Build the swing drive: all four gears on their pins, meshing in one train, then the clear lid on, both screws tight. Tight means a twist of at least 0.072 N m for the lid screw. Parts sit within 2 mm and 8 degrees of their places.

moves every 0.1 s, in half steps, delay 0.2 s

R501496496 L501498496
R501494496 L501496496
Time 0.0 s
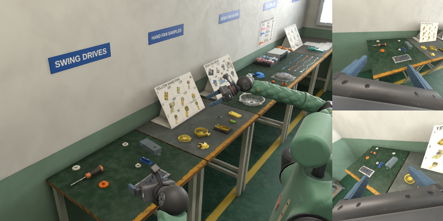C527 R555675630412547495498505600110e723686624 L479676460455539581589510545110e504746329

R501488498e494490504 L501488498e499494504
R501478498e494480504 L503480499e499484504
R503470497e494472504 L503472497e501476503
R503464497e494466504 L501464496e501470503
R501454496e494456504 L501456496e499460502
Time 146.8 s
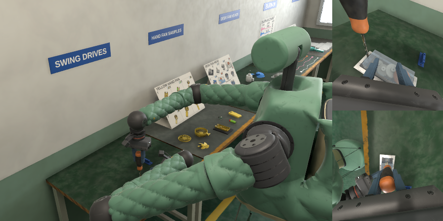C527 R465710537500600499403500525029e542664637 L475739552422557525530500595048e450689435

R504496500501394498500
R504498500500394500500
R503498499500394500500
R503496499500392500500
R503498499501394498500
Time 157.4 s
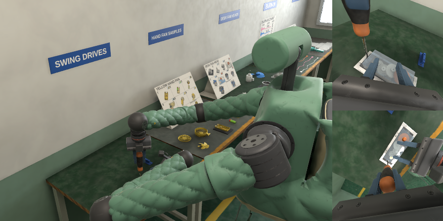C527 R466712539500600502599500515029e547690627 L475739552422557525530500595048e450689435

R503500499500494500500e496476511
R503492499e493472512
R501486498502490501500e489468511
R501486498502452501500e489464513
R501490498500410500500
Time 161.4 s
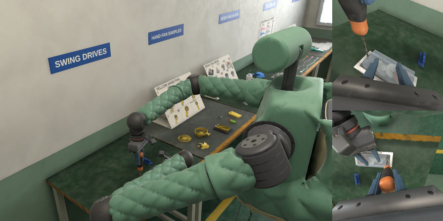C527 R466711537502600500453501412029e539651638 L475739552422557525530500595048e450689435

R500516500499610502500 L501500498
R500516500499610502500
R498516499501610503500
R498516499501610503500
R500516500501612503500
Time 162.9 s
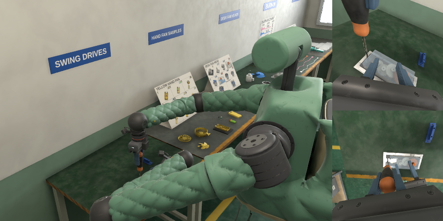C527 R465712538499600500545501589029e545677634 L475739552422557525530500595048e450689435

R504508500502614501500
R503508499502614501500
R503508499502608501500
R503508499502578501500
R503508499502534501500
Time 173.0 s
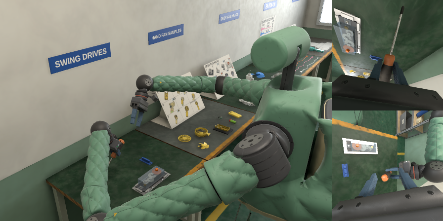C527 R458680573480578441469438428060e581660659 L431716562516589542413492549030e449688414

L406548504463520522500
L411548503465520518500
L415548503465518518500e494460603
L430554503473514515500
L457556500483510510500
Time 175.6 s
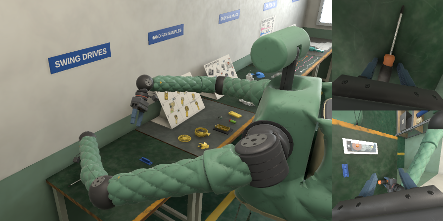C527 R458680573480578441469438428060e581660659 L397753564497600496430500572055e447679450

L501476496
L503456497
L504438495e492476510
L511426489e487470499
L521418480e488474487
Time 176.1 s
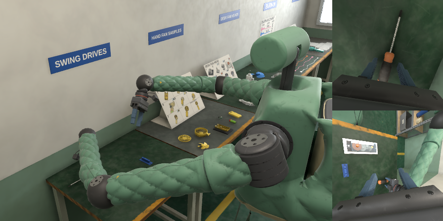C527 R458680573480578441469438428060e581660659 L397744564496600497430500572055e445675448

L527422476e490478483
L529430475e491480484
L525444480e494484489
L517460485
L510476491
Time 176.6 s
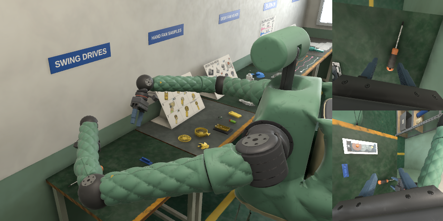C527 R458680573480578441469438428060e581660659 L403727559496600497430500572055e442669440

hold
hold
hold
hold
hold
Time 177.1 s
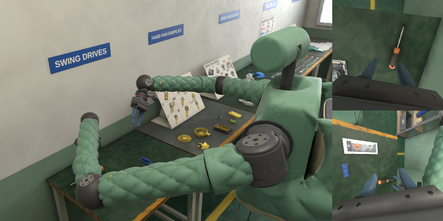C527 R458680573480578441469438428060e581660659 L404723558496600496430500572055e441667437

hold
hold
hold
hold
hold
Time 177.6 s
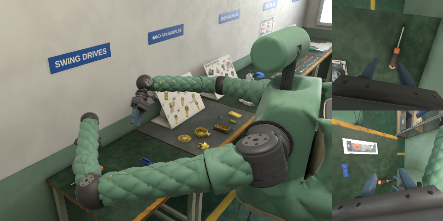C527 R458680573480578441469438428060e581660659 L404723558497600496430500572055e441667437

hold
hold
hold
hold
hold
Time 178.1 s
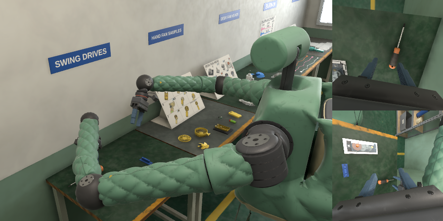C527 R458680573480578441469438428060e581660659 L404723558497600496430500572055e441667437

done
